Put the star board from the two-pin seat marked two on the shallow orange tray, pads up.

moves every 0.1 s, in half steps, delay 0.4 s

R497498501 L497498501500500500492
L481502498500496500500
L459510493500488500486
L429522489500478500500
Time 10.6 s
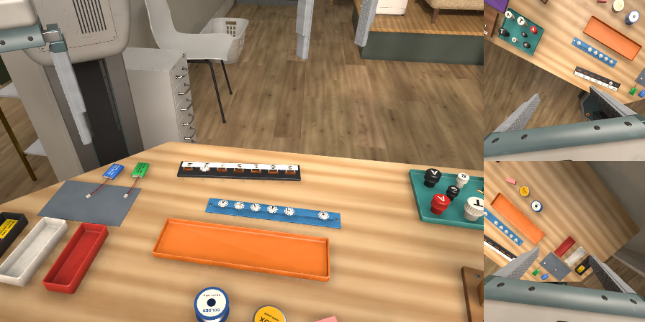C539 R436564332500600500410500456128e355516349 L545564413500600500411500455128e549509498

L405532483500470500486
L389540480500464500500e493492460
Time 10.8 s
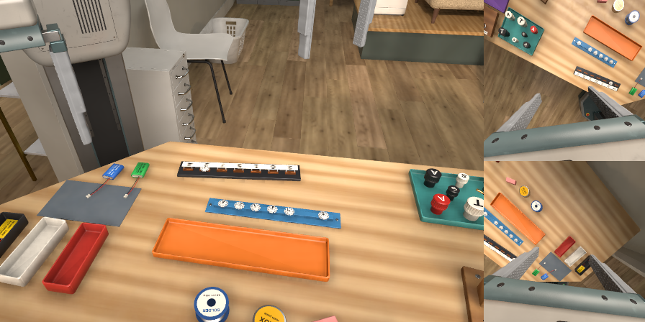C539 R437564332500600500410500456128e355516349 L545564413500600500411500455120e549509498

L382544480500462500486e490488452
L381550479500462500500e489488445
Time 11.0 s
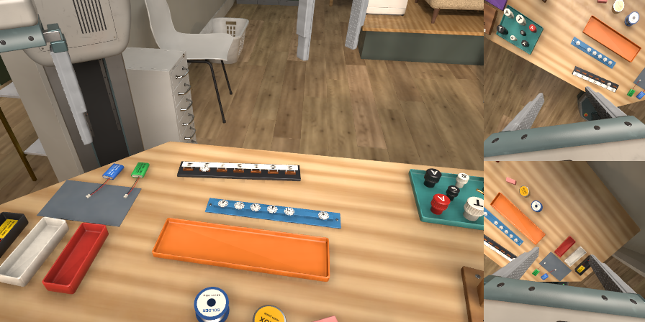C539 R437564332500600500410500456128e355516349 L540566412500600500413500450106e549509496

L381554479499462502486e488494438
L382560480499462502500e484498430
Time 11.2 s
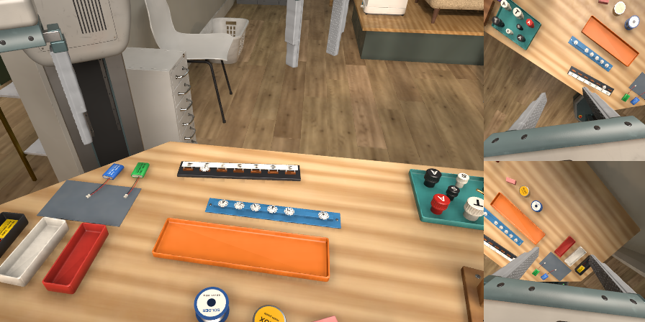C539 R437564332500600500410500456128e355516349 L531569410500600500419500442092e548509494

L384564480499462502485e482502425
L389572480499460502500e478504419
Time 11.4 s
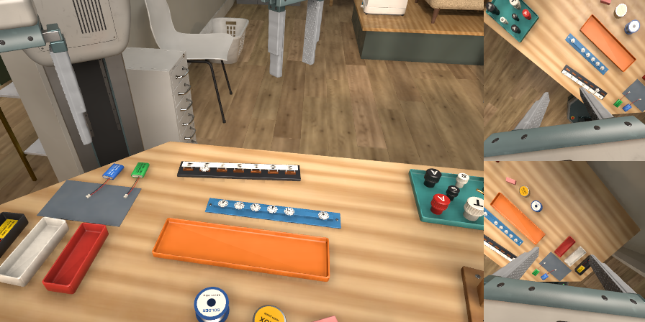C539 R436564332500600500410500456128e355516349 L521573408501600500426501433078e547507489

L394578483499460502495
L402586484499460502500
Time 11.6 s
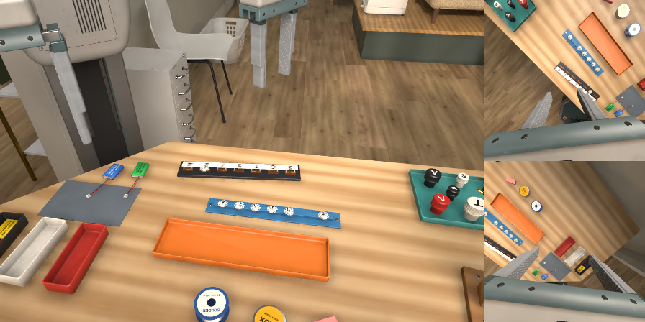C539 R437564332500600500410500456128e355516349 L512578407501600500434501425064e546507484

L409592484499462502500
L420600487499462502500
